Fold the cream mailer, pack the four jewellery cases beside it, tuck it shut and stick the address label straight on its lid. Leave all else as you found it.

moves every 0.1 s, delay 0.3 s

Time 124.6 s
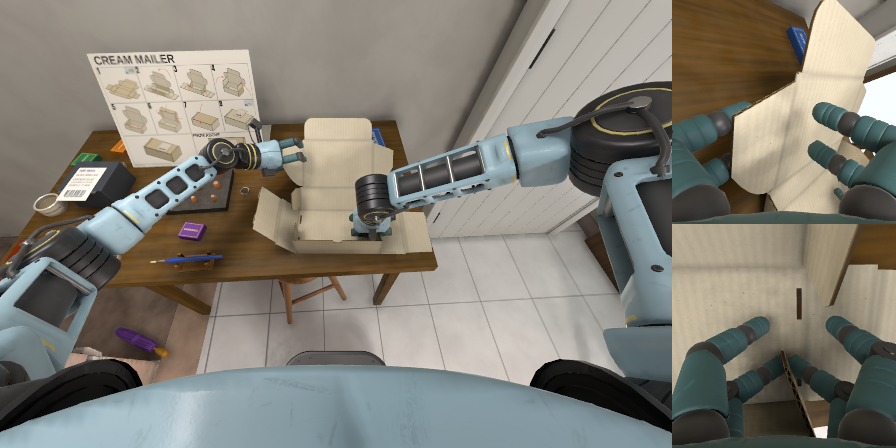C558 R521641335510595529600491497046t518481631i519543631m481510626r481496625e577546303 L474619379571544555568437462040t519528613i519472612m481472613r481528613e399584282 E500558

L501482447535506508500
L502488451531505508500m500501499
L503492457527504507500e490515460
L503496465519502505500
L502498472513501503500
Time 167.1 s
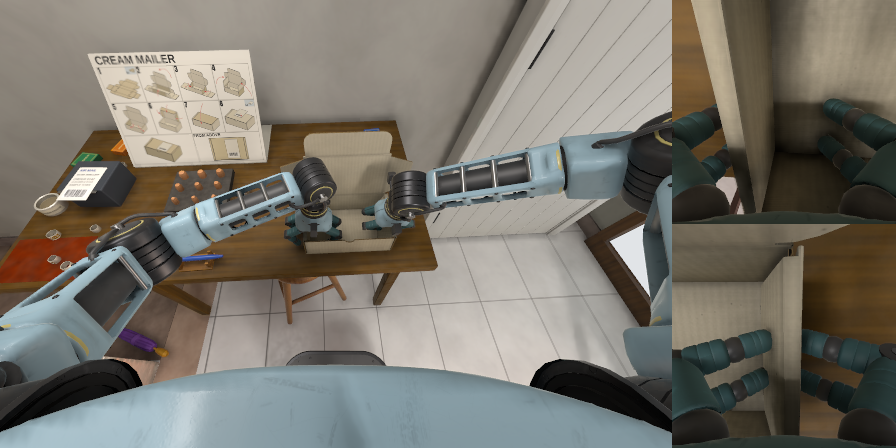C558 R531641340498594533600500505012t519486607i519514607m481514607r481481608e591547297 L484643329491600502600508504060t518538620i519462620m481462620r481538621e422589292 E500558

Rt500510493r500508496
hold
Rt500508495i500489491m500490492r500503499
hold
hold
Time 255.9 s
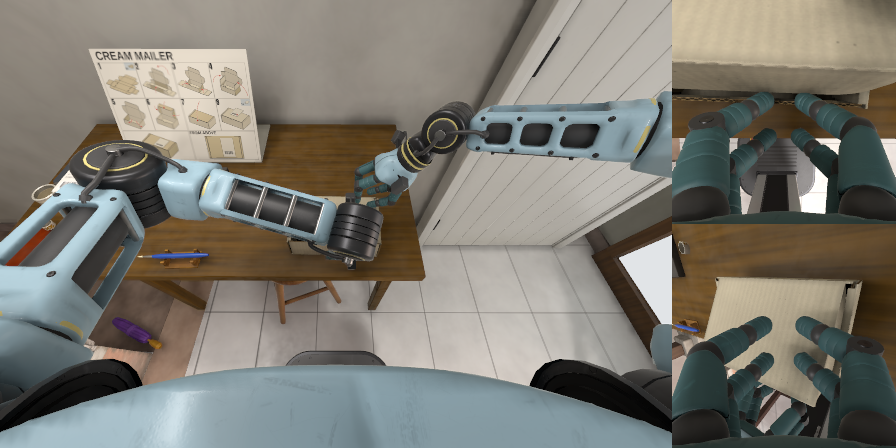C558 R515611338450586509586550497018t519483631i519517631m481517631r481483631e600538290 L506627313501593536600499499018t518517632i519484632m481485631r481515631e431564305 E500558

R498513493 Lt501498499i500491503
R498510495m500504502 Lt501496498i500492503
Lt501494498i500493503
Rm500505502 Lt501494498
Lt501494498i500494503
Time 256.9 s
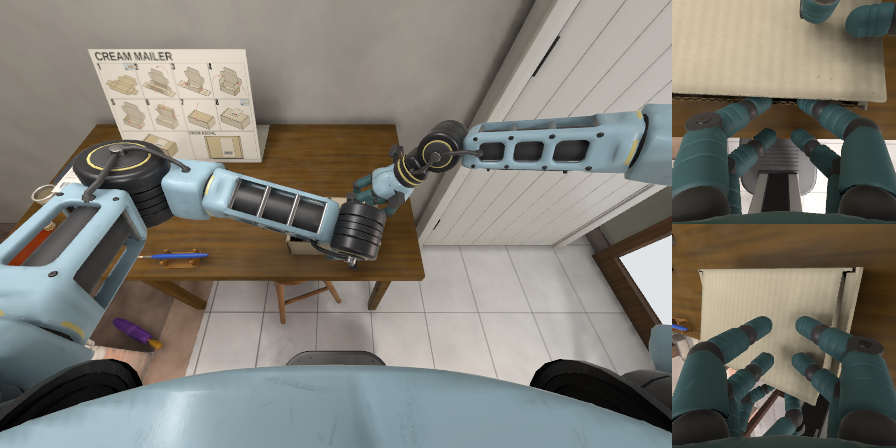C558 R514617335450586509587550497018t519483631i519517631m481515630r481483631e600539290 L506627313499594535600501500019t519517631i519482631m481485631r481515631e431564305 E500558

Rm500507503 L495489493495501499500i500497503
Rm500508503 L490481485492503499500i500497502
L477473482487503499500
L461468484484502500500t500501500i500502499
R500502498500500500500 L447468491482501500500t500503500i500504497
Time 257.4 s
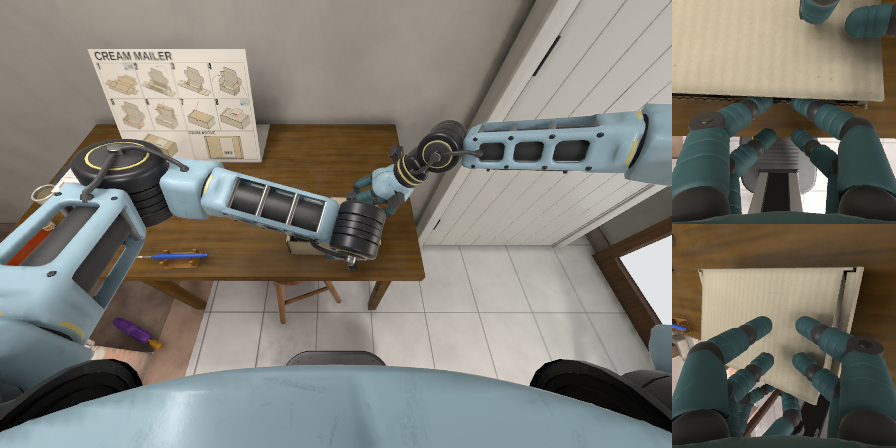C558 R514617334450586509586550497018t519483631i519517631m481516631r481483631e599539290 L505625311500594533600501499016t518513630i519481634m481485631r481515631e429563304 E500558

R501506498 L438471500482501501500t500503501i500504497
R502510497m500506501 L433474505483500501500i500503498
R502512497 L431476509484500501500
R501513496 L445481507488500501500
R501512496m500506501 L465488504492500500500
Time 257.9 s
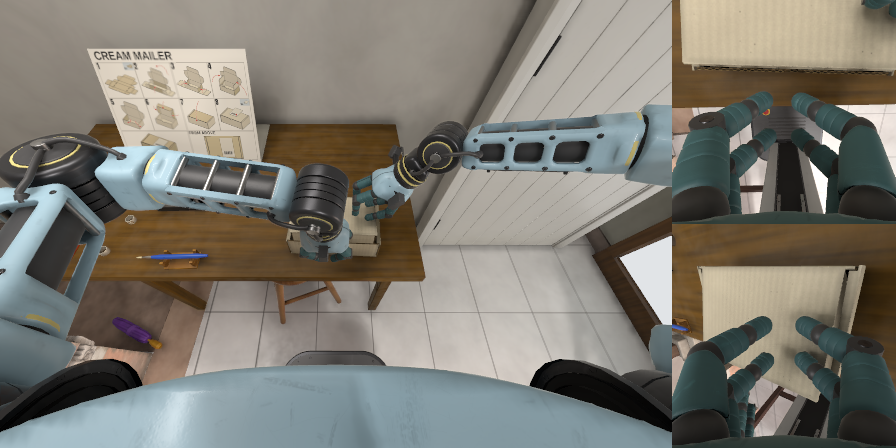C558 R514618334450586509586550497018t519483631i519517631m481518632r481483631e600540289 L489614308501599513600500497015t519515631i519484632m481485631r481515631e410558299 E500558

R501511497
R501510498
R501509498m500506501
R500507499m500506501
R500505499
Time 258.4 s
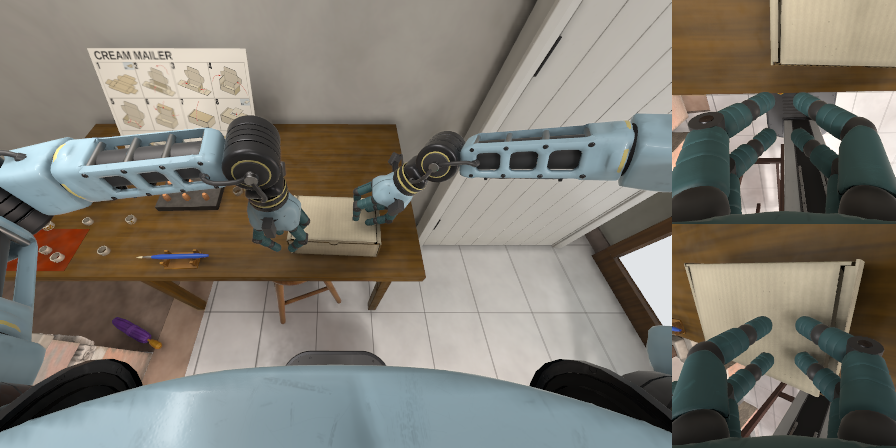C558 R515622333450586509586550497018t519483631i519517631m481517631r481483631e600541290 L473609310501600500600499497014t519515631i519485631m481485631r481515631e398555292 E500558

hold
hold
hold
hold
R499492499t500497500i500504501m500511502r500497500 L477500507505512505500t500502500i500498500m500497500r500503500
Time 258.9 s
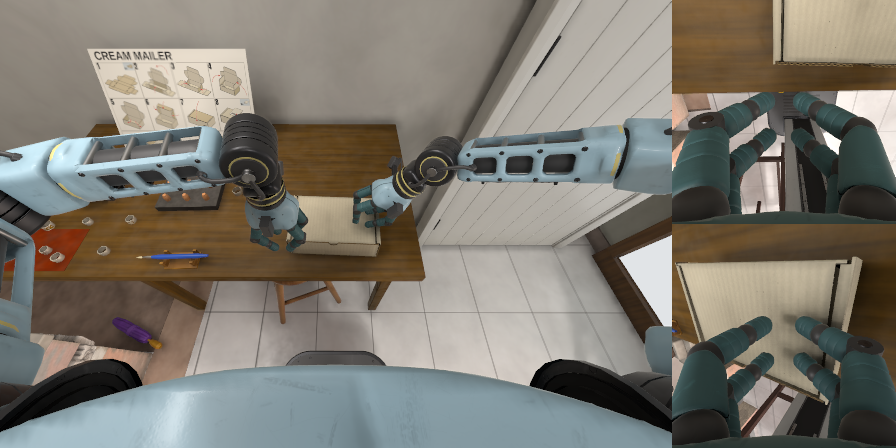C558 R515624333450586509587550497018t519483631i519517631m481516630r481483631e600542290 L472609310500600500600500497014t519515631i519485631m481485631r481515631e398555292 E500558

R500481499500500499500t500489500i500513500m500521501r500489500 L455500515510523510500t500509500i500491500m500491500r500510500
R505468497500500495500i500512500m500522501 L435500521514533514500m500491500r500509500
R512460495499500489500i500508500m500511500e501471493 L427499523515537515500
R525458491497499480500m500498499e495463494 L424500523516539516500
R536460488495499471500m500493499 L424500524516539516500
R545462486493499464500 L423500524517539517500
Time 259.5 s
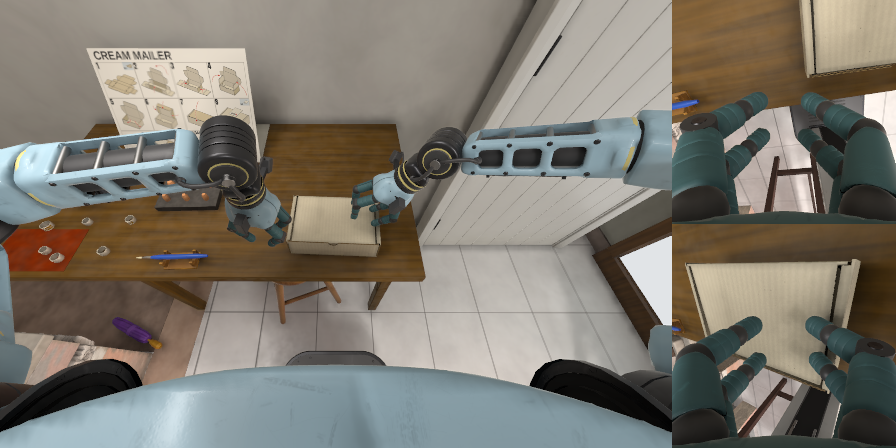C558 R517615332456589508589545496039t519472631i519528631m481535632r481473631e601538288 L454609316490598515593515466031t519524631i519476631m481477631r481523631e389553284 E500558

R547464486493500462500 L423500524517539517500
R536473489495500470500m500498500 L422500524517540517500
R522483493 L422500524517540517500
L422500524517540517500
L422500525518539517500
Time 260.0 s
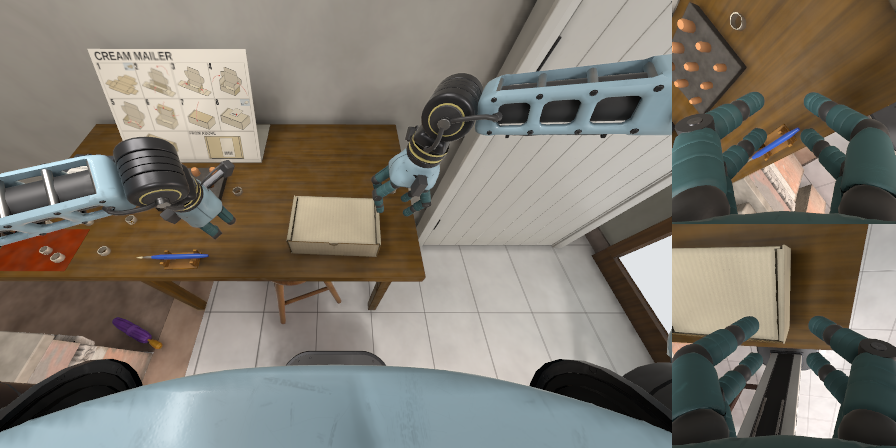C558 R533602328495600501600505495040t519472631i519528631m481529631r481472631e597524287 L425610327487589543559542431032t519524631i519476631m481476631r481524631e374552259 E500558

L422500525518539517500
L424500523517537516500e500496455
L443499516514528513500
L465498509
L484497504
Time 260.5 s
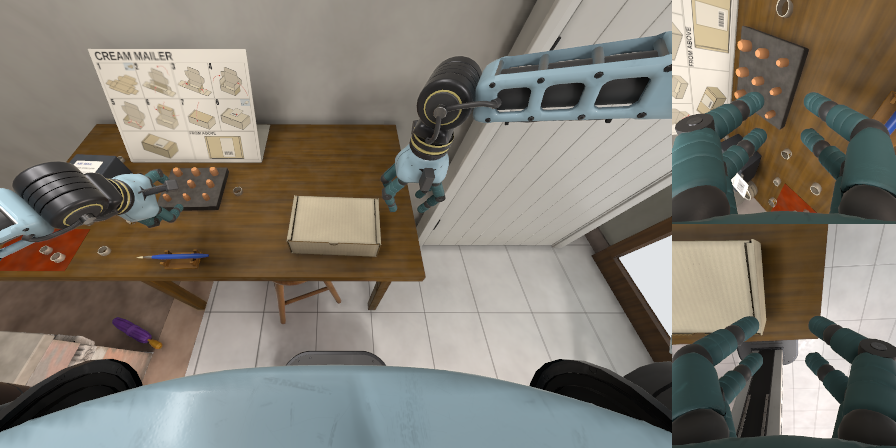C558 R535601327500600500600500495040t519472631i519528631m481528631r481472631e595522287 L396610338498576565510565424032t519524631i519476631m481476631r481524631e371550234 E500558

hold
hold
hold
hold
hold
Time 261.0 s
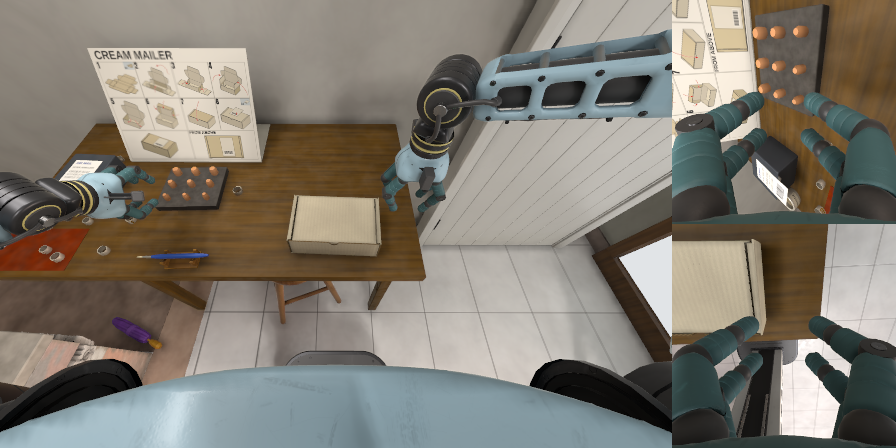C558 R535601327500600500600500495040t519472631i519528631m481528631r481472631e595522287 L390609340501572570499570428032t519524631i519476631m481476631r481524631e371549230 E500558

hold
R502500499 L502499499
R502500498 L503499499
hold
R502500498 L503499499
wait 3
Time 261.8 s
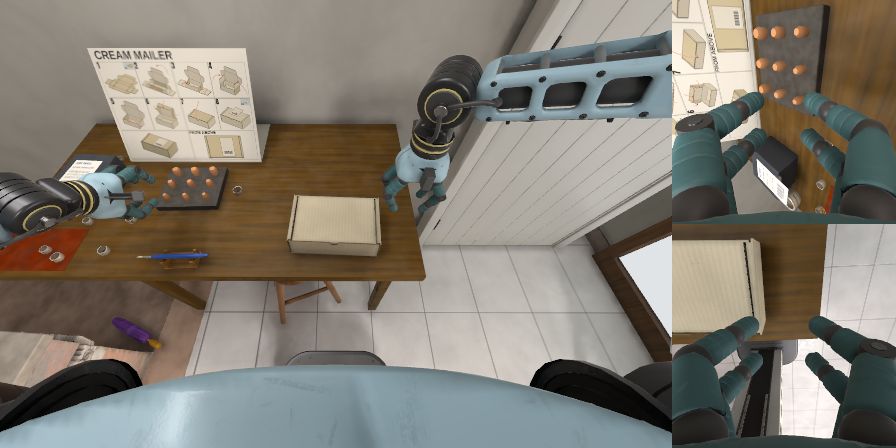C558 R535601327500600500600500495040t519472631i519528631m481528631r481472631e596522287 L390609340501572570499570428032t519524631i519476631m481476631r481524631e371549230 E500558

hold
B500504499
B499512498
B499524498
R497499499 B498534497
B498544496
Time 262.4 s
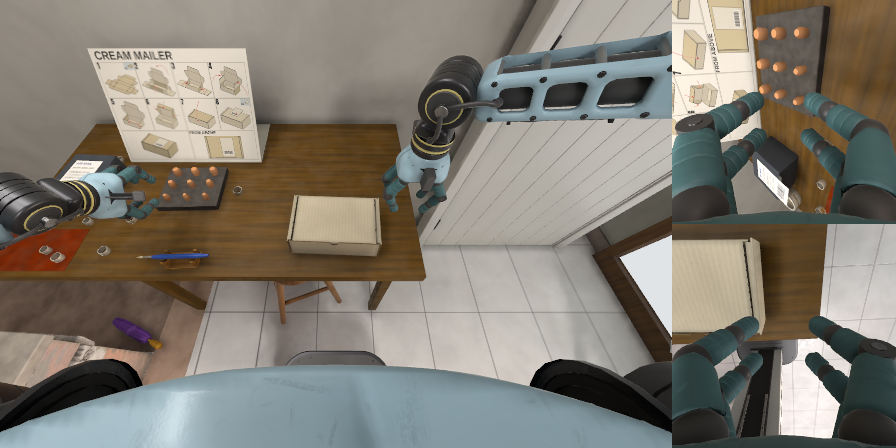C558 R535601327499600500600501495040t519472631i519528631m481528631r481472631e595522287 L390609340500572570499570428032t519524631i519476631m481476631r481524631e371549230 E500558

B497551496
B497557495
B496560495
L500499499 B496562494
B496562495
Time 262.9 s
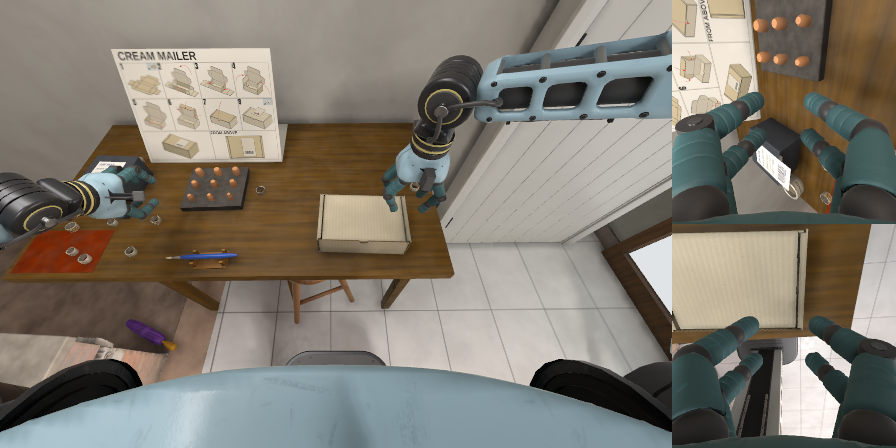C558 R535601327500600500600500495040t519472631i519528631m481528631r481472631e595522286 L391609340501572570499570428032t519524631i519476631m481476631r481524631e371549230 E500558

B497560495
B497555495
B498549496
B498541496
B498532497
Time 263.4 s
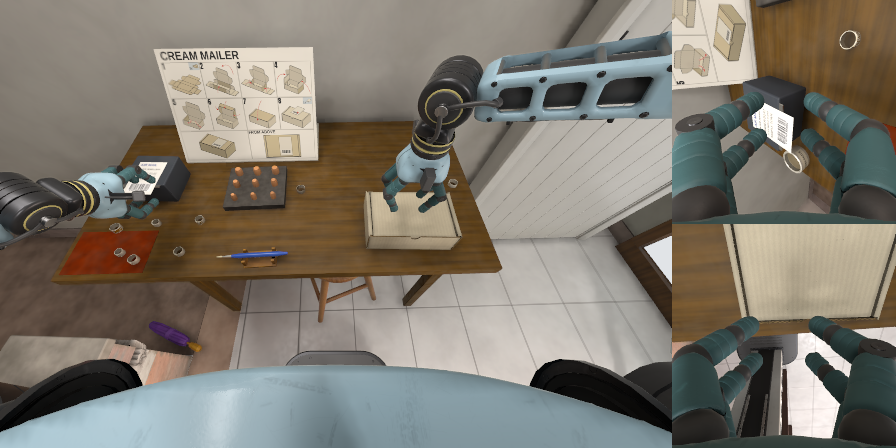C558 R535601327500600500600500495040t519472631i519528631m481528631r481472631e596522287 L391609340501572570500570428032t519524631i519476631m481476631r481524631e372549230 E500558

B498522498
B499511500
hold
hold
hold
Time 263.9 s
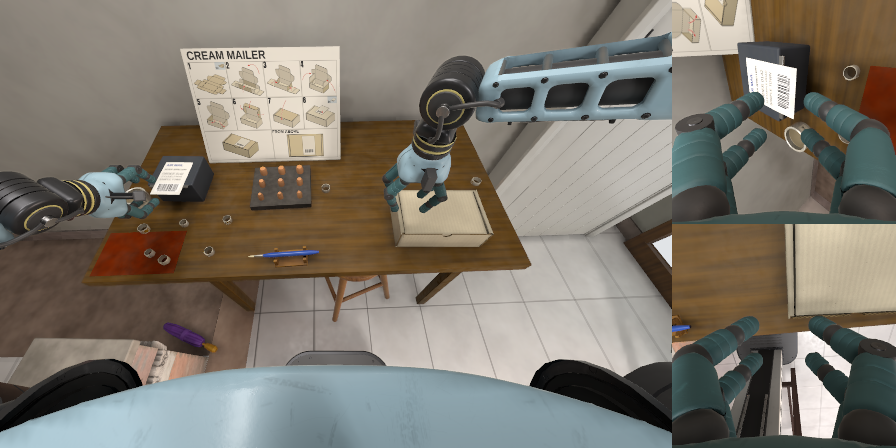C558 R536601327500600500600500495040t519472631i519528631m481528631r481472631e597522286 L391609340501572570499570428032t519524631i519476631m481476631r481524631e372549230 E500558

hold
hold
hold
hold
hold
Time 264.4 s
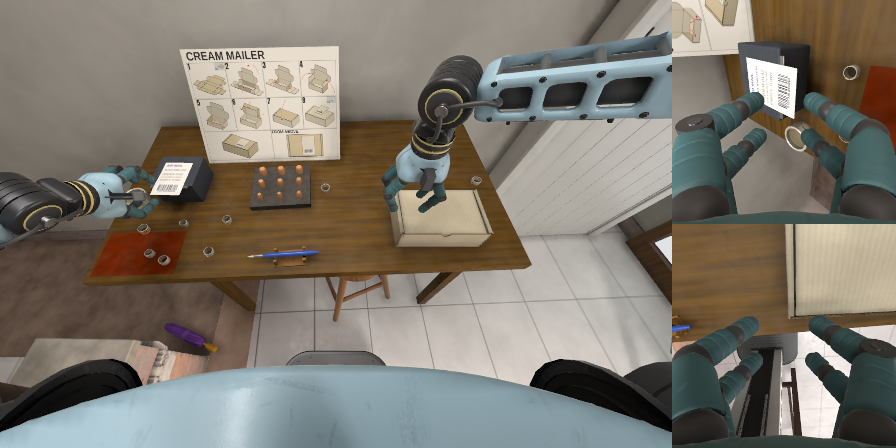C558 R535601327500600500600500495040t519472631i519528631m481528631r481472631e596522287 L391609340501572570499570428032t519524631i519476631m481476631r481524631e371549230 E500558

L500512507
L498526514
L497537520
L497539522500501500500
L498533521
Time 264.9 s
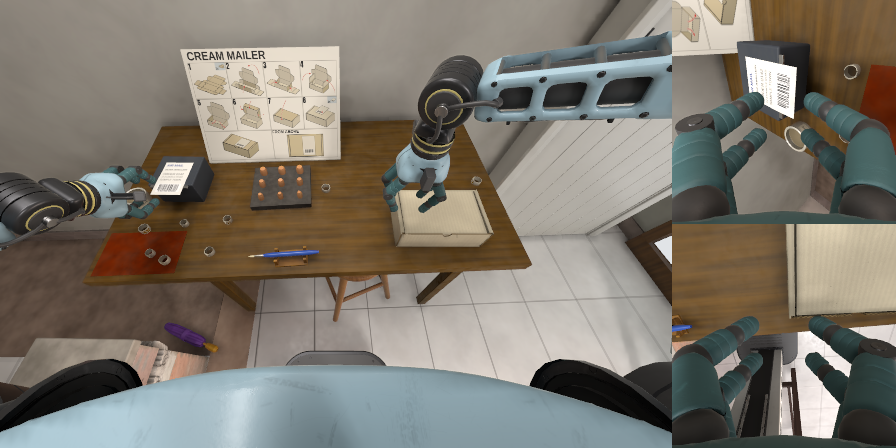C558 R535601327500600500600500495040t519472631i519528631m481528631r481472631e595522287 L390612342501572570499570428032t519524631i519476631m481476631r481524631e371550233 E500558

L500526518
L501516517
L501508515
L501503511
hold
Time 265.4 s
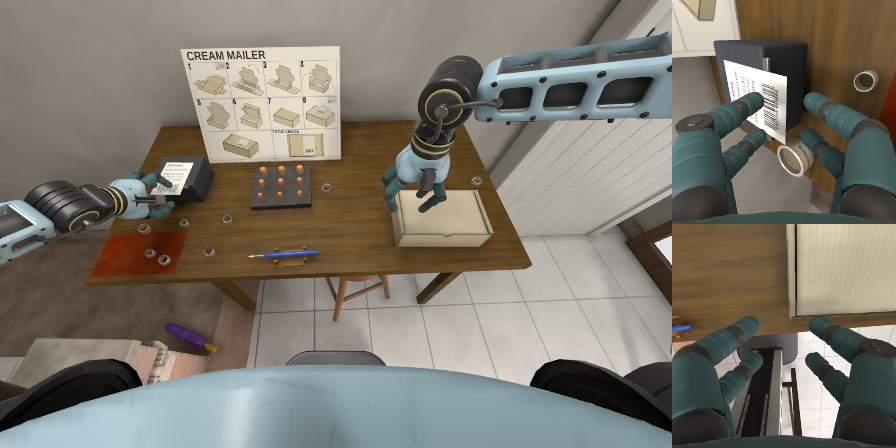C558 R535601327500600500600500495040t519472631i519528631m481528631r481472631e596522286 L389625350501572570499570428032t519524631i519476631m481476631r481524631e371553244 E500558

L501499502
hold
hold
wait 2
L500499499
hold
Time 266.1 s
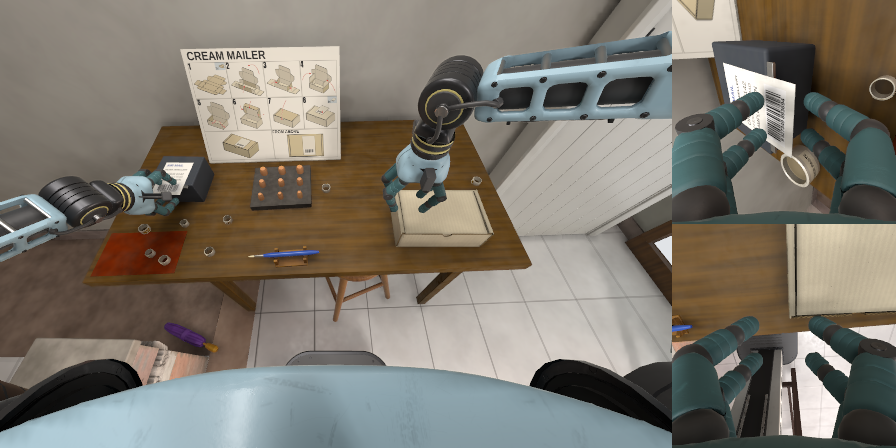C558 R535601327500600500600500495040t519472631i519528631m481528631r481472631e596522286 L389625353501572570499570428032t519524631i519476631m481476631r481524631e371553247 E500558

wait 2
L500499499t500495500i500505500m500505500r500495500
hold
Lt500495500i500505500r500495500
Lt500495500i500505500m500505500r500495500
Lt500495500i500505500m500505500r500495500
Lt500495500i500505500m500505500r500495500
Lt500495500i500505500m500505500r500495500
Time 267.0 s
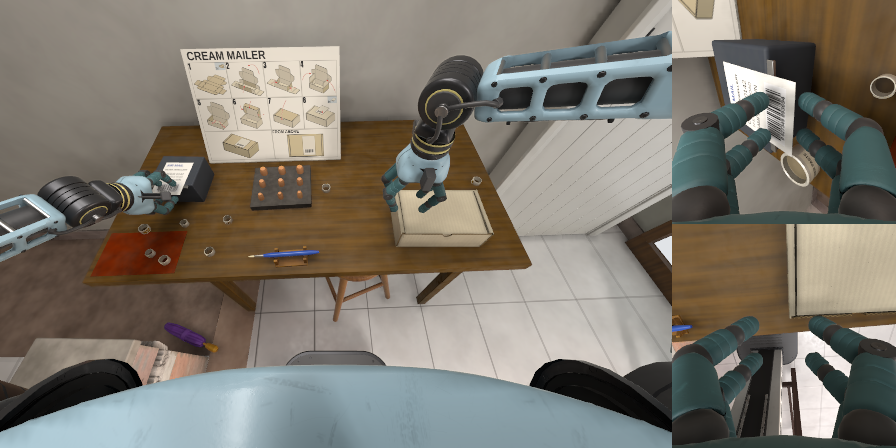C558 R535601327500600500600500495040t519472631i519528631m481528631r481472631e596522286 L389625353501572570499570428019t519517631i519482631m481482631r481518631e371553247 E500558

Lt500495500i500505500m500505500r500495500
Lt500495500i500505500m500505500r500495500
Lt500495500i500505500m500505500r500495500
Lt500494500i500505500m500505500r500495500
Lt500500499i500500499m500499500r500495500
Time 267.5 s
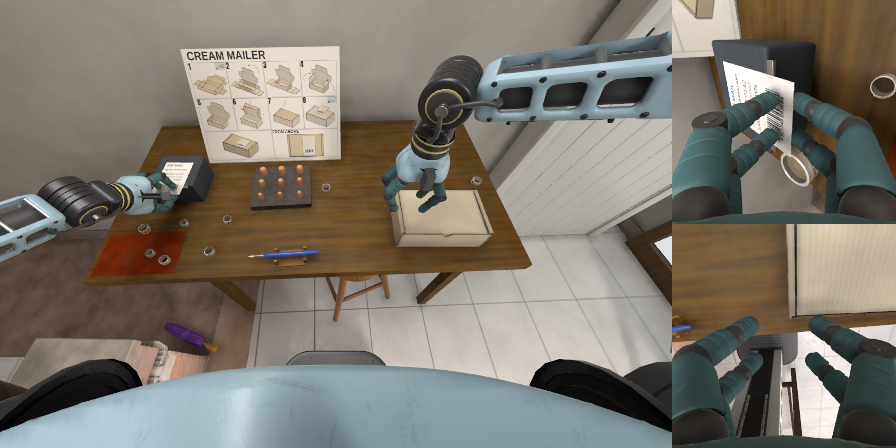C558 R535601327500600500600500495040t519472631i519528631m481528631r481472631e596522286 L389625353501572570499570428006t519511631i519488631m481488631r481512631e371553247 E500558

L501500499t500497499i500504499m500503499r500497499
Lt500494497i500511495m500510495r500492496
Lt500490495i500517492m500516492r500488493
Lt500489495i500518491m500518491r500486492
Lm500517492
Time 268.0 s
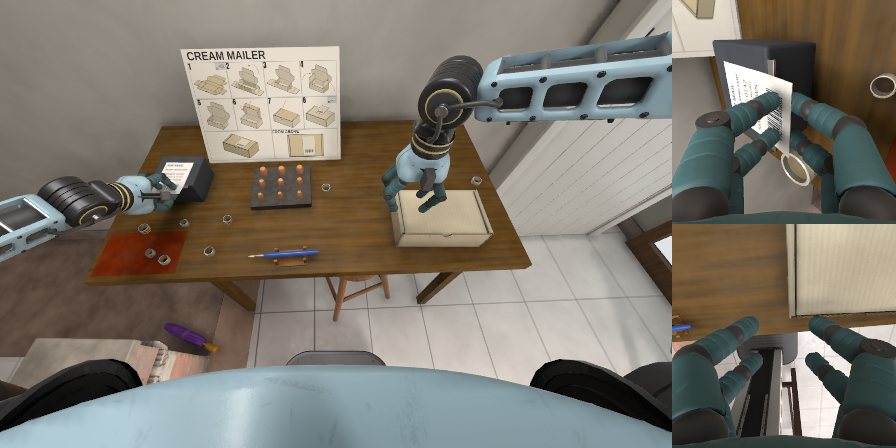C558 R535601327500600500600500495040t519472631i519528631m481528631r481472631e596522287 L389625353501572570499570428001t519507631i519490631m481490631r481507631e371553247 E500558

Lr500488494
Li500517492
Lt500492496
hold
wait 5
L501494493
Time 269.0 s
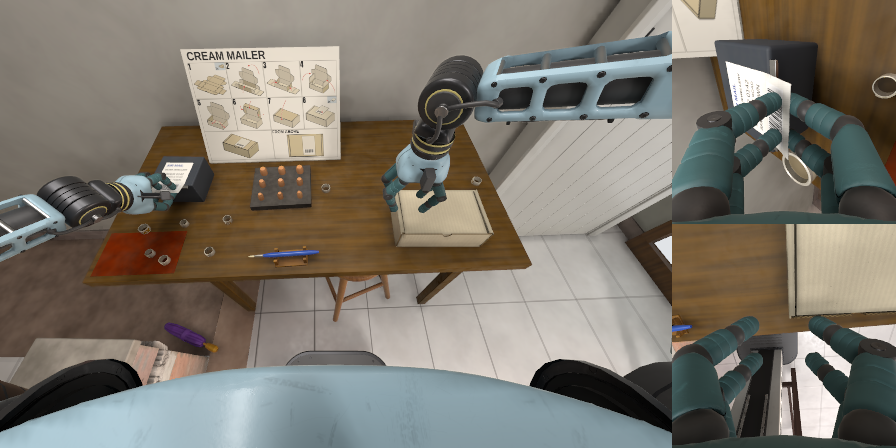C558 R535601327500600500600500495040t519472631i519528631m481528631r481472631e595522287 L389625353501571570499570429000t519505630i519491631m481491630r481505630e371553247 E500558

L501486487
L501473481
R500499500 L501459476
R498502513500499500500 L501448477
R496507531500498500500 L502444482
R493511546500497500500 L508442486
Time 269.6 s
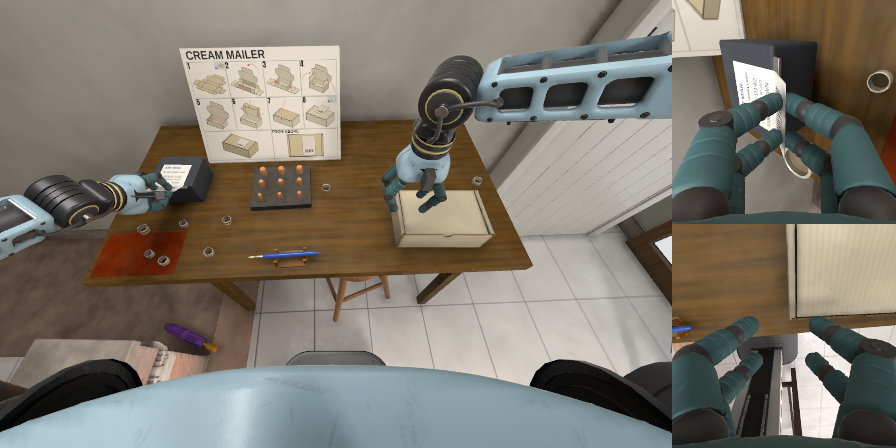C558 R535601327500600500600500495040t519472631i519528631m481528631r481472631e596521286 L389619348501572570499570428000t519504629i519493630m481493630r481504629e371551240 E500558

R493512550500496500500 L517444489
R494508537 L535455490
R497504521 L551470491
L565484493
L571493495500500500500
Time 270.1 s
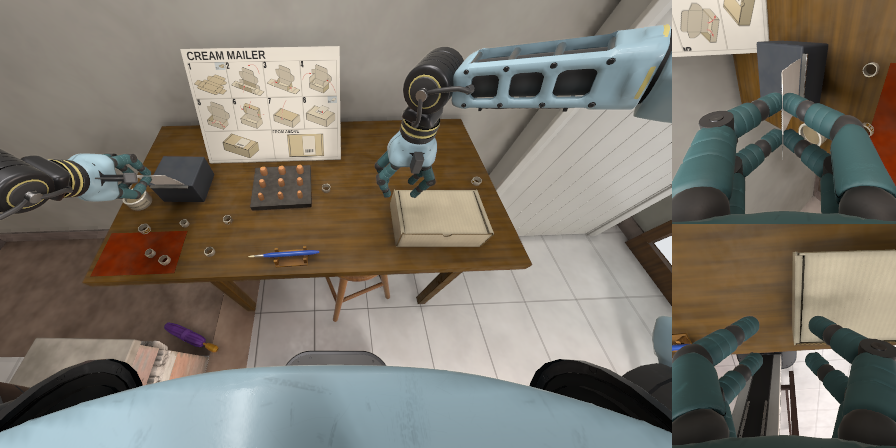C558 R533604342500600499600500499040t519472631i519528631m481528631r481472631e588526293 L395597343501572569499569428000t519504629i519493630m481493630r481505629e371549231 E500558

L573497496
L573499496t500494497
L574500496e507507556
L574500496e512506562
L574500495e518503567
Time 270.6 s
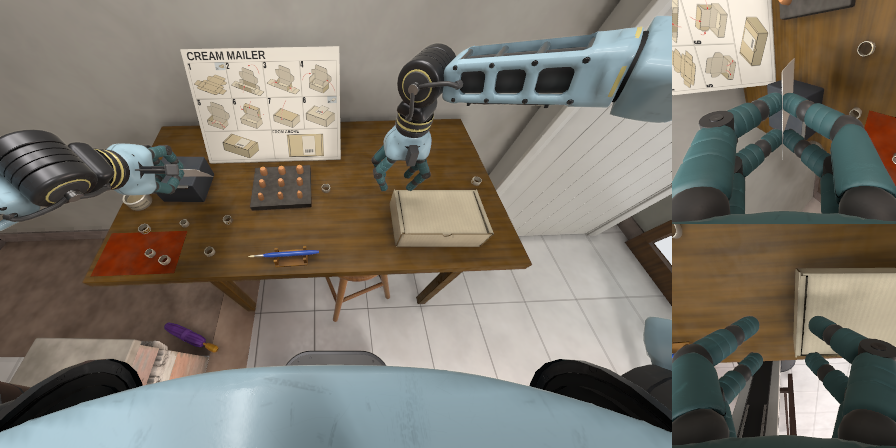C558 R532605344500600500600500500040t519472631i519528631m481528631r481472631e586527295 L419595341501572569499569428000t519505629i519493630m481493630r481505629e371550243 E500558

L574500495e526505570
L573500495e533504571
L573500495
L573500495500500500500
L574500496
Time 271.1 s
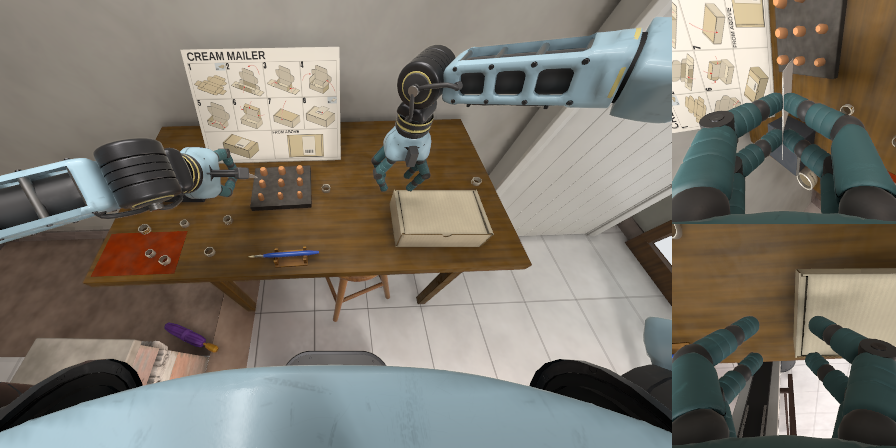C558 R532605344500600500600500500040t519472631i519528631m481528631r481472631e586527295 L447595340501572569499569428000t519505630i519493630m481493630r481505629e378552268 E500558

L574500495
L574501495
L574501495
L574500495
L574500494
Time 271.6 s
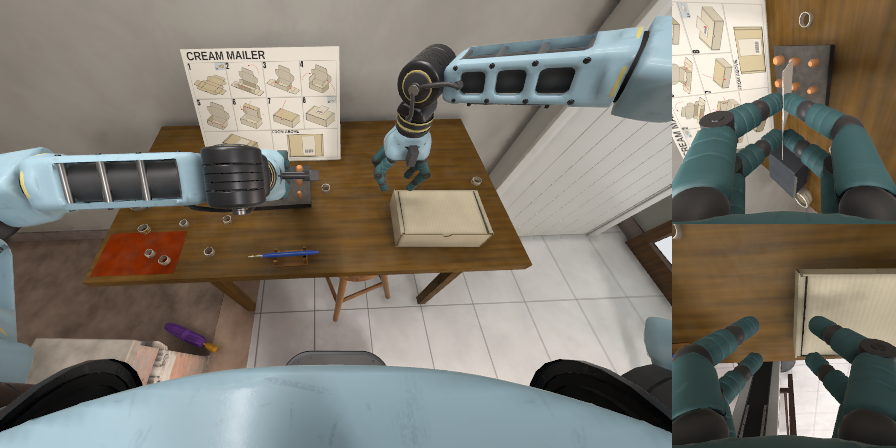C558 R532605344500600500600500500040t519472631i519528631m481528631r481472631e586527294 L474595338500572569499569428000t519505630i519493630m481493630r481505629e398554292 E500558

L570500494
L552500495
hold
hold
L502500499500500499500
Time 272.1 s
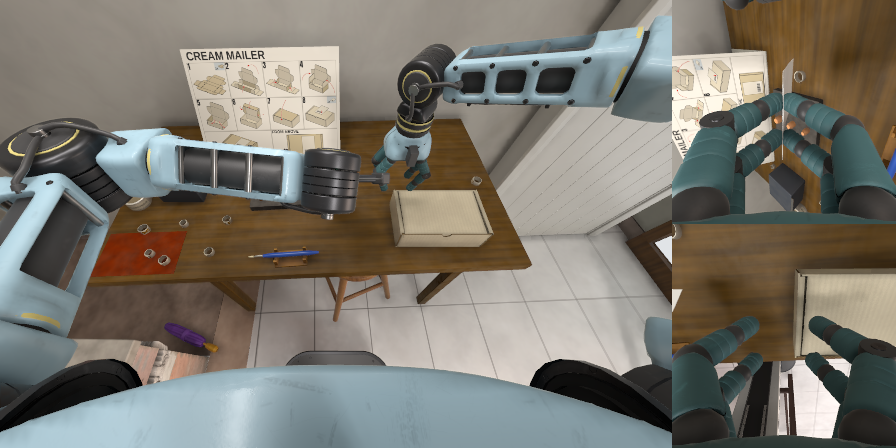C558 R532605344500600500600500500040t519472631i519528631m481528631r481472631e586527294 L501596337500572569499569428000t519505630i519493630m481493630r481505629e425555304 E500558

L500500499
hold
hold
hold
hold
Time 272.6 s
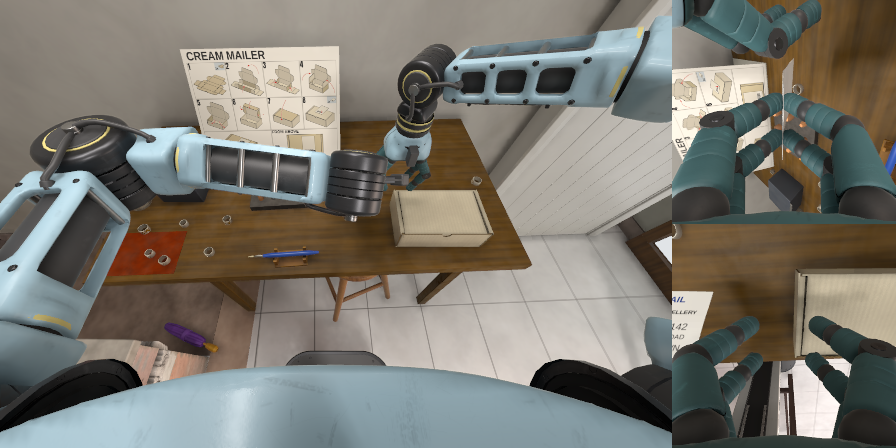C558 R532605344500600500600500500040t519472631i519528631m481528631r481472631e586527294 L504596337500572569500569428000t519505630i519493630m481493630r481505629e428555305 E500558

R498499499 L498499499
hold
R498499500 L498500499
hold
R499499499 L499500499
hold
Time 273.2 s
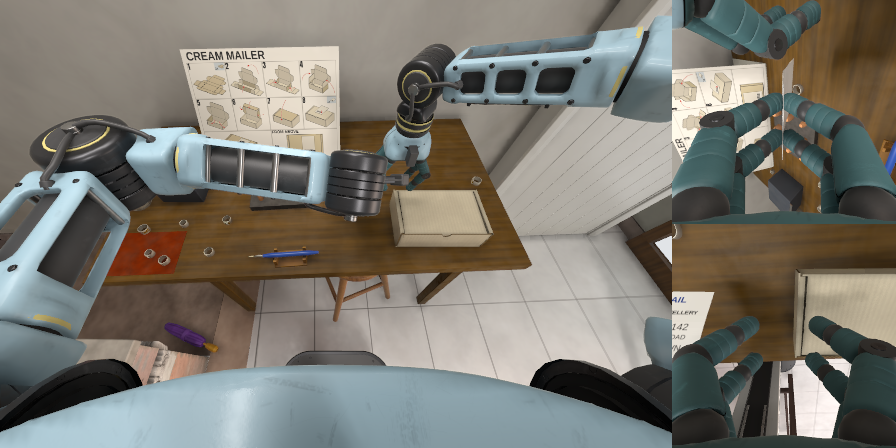C558 R532605344500600500600500500040t519472631i519528631m481528631r481472631e586527294 L504596337500572569500569428000t519505630i519493630m481493630r481505629e428555305 E500558

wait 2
B500497500
B500489500
B500478500
B500466500
B500456500
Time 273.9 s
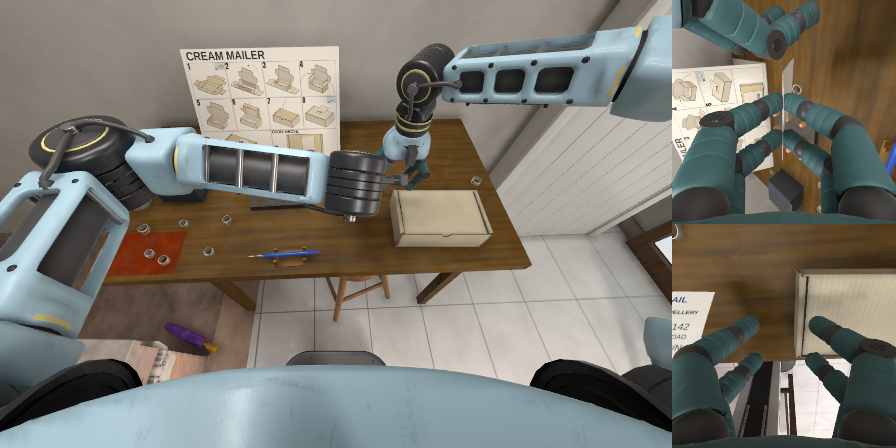C558 R532605344500600500600500500040t519472631i519528631m481528631r481472631e587527294 L504596337501572569500569428000t519505630i519493630m481493630r481505629e429555305 E500558

B500447500
B500441500
B500438501
B501438501
B501439500
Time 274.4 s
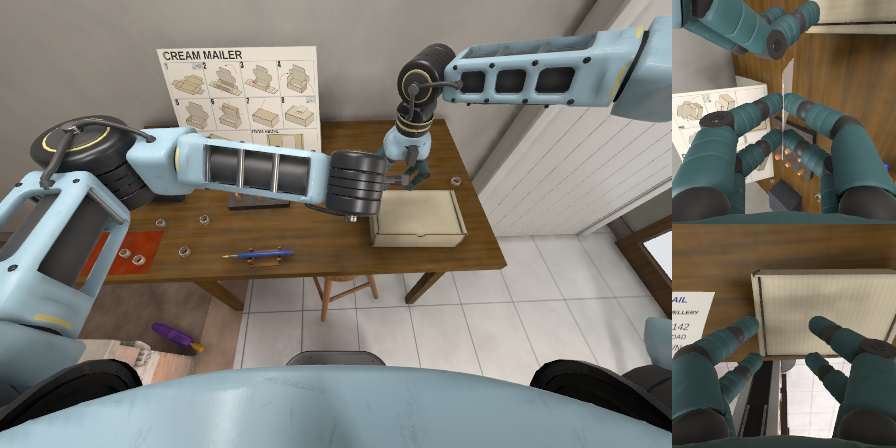C558 R532605344500600500600500500040t519472631i519528631m481528631r481472631e589527294 L504596337501572569500569428000t519505630i519493630m481493630r481505629e432555305 E500558

B500443500
B500449500
B500457500
B500467500
Lt500494498i500515492r500490495 B500478500
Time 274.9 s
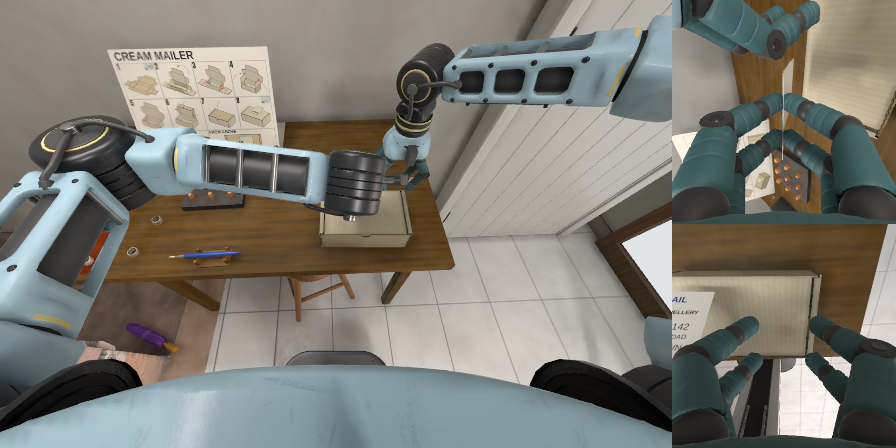C558 R531605344500600500600500500040t519472631i519528631m481528631r481472631e587527294 L504596337500572569499569428000t519505630i519493630m481493630r481505629e429555305 E500558

hold
hold
hold
hold
hold
